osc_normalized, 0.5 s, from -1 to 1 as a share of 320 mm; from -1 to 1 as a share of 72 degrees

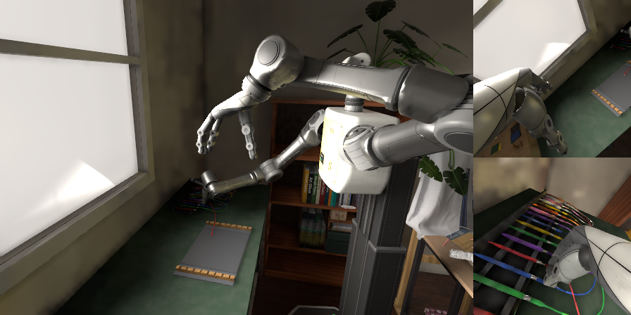R 662 -396 23, 25 -5 -97, -20 -98 0, 0, tips 18 43 123, 19 58 124, 7 48 70, -11 46 62. L 482 381 548, 0 0 -100, -94 34 0, 104, tips 9 10 133, 25 -112 135, 6 -113 135, -11 -113 131. Base. Camera 451 1007 718, 2 -96 -29, -100 -3 2

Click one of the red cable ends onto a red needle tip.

[0.022, -0.003, 0.002, 0.000, 0.000, 0.000, 1.00, 0.013, 0.073, -0.046, 0.020, -0.066, -0.056, 0.000, 0.000, -0.001, -0.001, 0.000, -0.001, 0.000, 0.000, 0.000, 0.000, 0.000, 0.000, -1.00, 0.000, 0.000, 0.000, 0.000, 0.000, 0.000, 0.000, 0.000, 0.000, 0.000, 0.000, 0.000, 0.000, 0.000, 0.000]
